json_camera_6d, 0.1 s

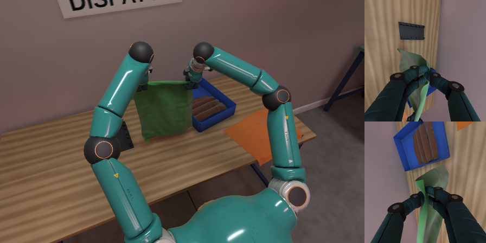R 27 -168 986, -20 29 94, 29 93 -22, 0, tips 0 -7 147, 12 7 147, -12 6 149. L -171 -148 888, -21 23 95, -29 -94 16, 0, tips 0 6 145, 12 -2 146, -12 -2 146. Base. Camera 977, 1 -69 -72
{"right": {"position": [0.027, -0.168, 0.986], "rotation": [0.935, -0.232, 0.267, 0.295, 0.929, -0.225], "gripper": 0.000, "thumb": [0.000, -0.007, 0.147], "index": [0.012, 0.007, 0.147], "middle": [-0.012, 0.006, 0.149]}, "left": {"position": [-0.171, -0.148, 0.888], "rotation": [-0.933, 0.244, -0.264, -0.292, -0.943, 0.160], "gripper": 0.000, "thumb": [0.000, 0.006, 0.145], "index": [0.012, -0.002, 0.146], "middle": [-0.012, -0.002, 0.146]}, "base": [0.000, 0.000, 0.000]}

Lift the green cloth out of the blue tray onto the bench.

{"right": {"position": [0.029, -0.172, 0.984], "rotation": [0.932, -0.259, 0.252, 0.316, 0.924, -0.218], "gripper": 0.000, "thumb": [0.000, 0.009, 0.139], "index": [0.012, -0.004, 0.142], "middle": [-0.012, -0.007, 0.143]}, "left": {"position": [-0.172, -0.148, 0.889], "rotation": [-0.930, 0.263, -0.256, -0.307, -0.940, 0.149], "gripper": 0.000, "thumb": [0.000, -0.005, 0.140], "index": [0.012, 0.005, 0.143], "middle": [-0.012, 0.006, 0.143]}, "base": [0.000, 0.000, 0.000]}
